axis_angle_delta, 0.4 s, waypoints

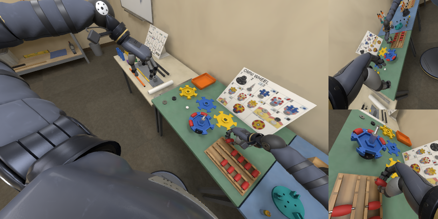R 503 -199 890, -8 2 -100, 79 61 -6, 19, tips 15 30 124, 24 63 125, 7 64 125, -9 40 58, -21 40 53. L 421 299 1230, 0 -1 -100, -31 95 -1, 49, tips 15 -15 124, 24 -79 126, 6 -79 125, -10 -41 66, -22 -40 59. Base. Camera 115 35 1523, 51 28 -81, 47 -88 0

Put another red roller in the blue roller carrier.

right position: 1.5 2.1 1.5; rotation: -0.03 0.19 -0.98 17.3; gripper: 0.4; thumb: 0.2 1.5 -0.4; index: -0.1 -0.8 -0.2; middle: 0.0 -0.5 -0.2; ring: -0.1 0.1 -0.1; little: 0.0 0.1 -0.2
left position: 0.0 0.0 0.0; gripper: 5.0; thumb: 0.0 0.0 0.0; index: 0.0 0.0 0.0; middle: 0.0 -0.1 0.0; ring: 0.0 0.0 0.0; little: 0.0 0.0 -0.1
base: 0.0 0.0 0.0
